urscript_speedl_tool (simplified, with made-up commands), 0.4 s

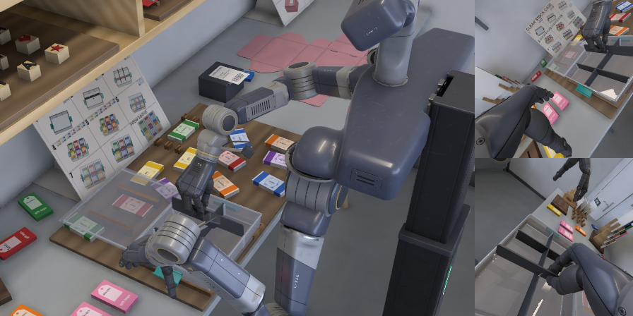R -93 1104 1188, 0 100 -3, -56 -3 -83, 0, tips 15 37 124, 23 50 126, 6 52 125, -10 42 56, -22 42 51. L -168 1015 898, 0 100 0, 64 0 -76, 96, tips 15 12 123, 21 -106 124, 4 -106 125, -13 -107 122, -28 -104 102. Base. Camera 1188, 0 62 79, 100 0 0

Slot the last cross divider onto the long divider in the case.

right: speedl(in_tool([0.001, 0.000, 0.009, 0.00, 0.00, 0.00]), a=5)
right: rq_move(255)
right: set_thumb([-0.004, 0.003, 0.000])
right: set_index([0.000, 0.000, 0.000])
right: set_middle([0.000, 0.000, 0.000])
right: set_ring([0.000, 0.000, 0.000])
right: set_little([0.000, 0.000, 0.000])
left: speedl(in_tool([0.000, 0.000, 0.000, 0.00, 0.00, 0.00]), a=5)
left: rq_move(0)
left: set_thumb([0.000, 0.000, 0.000])
left: set_index([0.000, 0.000, 0.000])
left: set_middle([0.000, 0.000, 0.000])
left: set_ring([0.000, 0.000, 0.000])
left: set_little([0.000, 0.000, 0.000])
set_base([0.000, 0.000, 0.000])
